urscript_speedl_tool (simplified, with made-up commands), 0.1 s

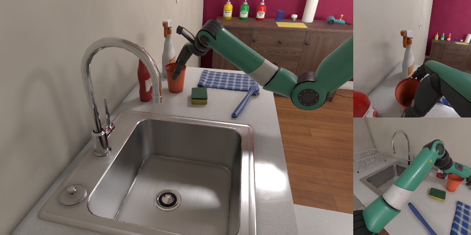R 1 414 1014, -49 87 10, 15 -3 99, 115, tips 22 -10 153, 30 125 155, 6 127 154. Camera 687, 0 55 84, 100 1 0

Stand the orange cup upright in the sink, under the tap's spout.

speedl(in_tool([-0.002, -0.002, 0.017, 0.00, 0.00, 0.00]), a=5)
rq_move(48)
set_thumb([0.001, 0.053, 0.000])
set_index([0.000, -0.045, 0.000])
set_middle([0.000, -0.046, 0.000])
